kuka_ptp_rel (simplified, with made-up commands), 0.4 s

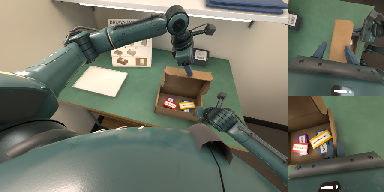R joints 36 38 -66 112 14 -69 59, 480 -114 58, 63 12 -77, 19 -98 0, 9. L joints 76 26 -71 93 76 -74 -20, 534 10 249, 25 -43 -87, -97 -17 -20, 58. Torso joints 450. Base. Head 24 53. Camera 96 30 569, 54 24 -80, 41 -91 0

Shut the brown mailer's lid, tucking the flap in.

R: PTP_REL {A1 -0.05, A2 0.03, A3 0.07, A4 0.01, A5 0.08, A6 0.10, A7 0.08}
R: GRIP(0.0)
L: PTP_REL {A1 -3.80, A2 0.94, A3 -1.06, A4 1.59, A5 -0.81, A6 1.59, A7 1.19}
L: GRIP(41.5)
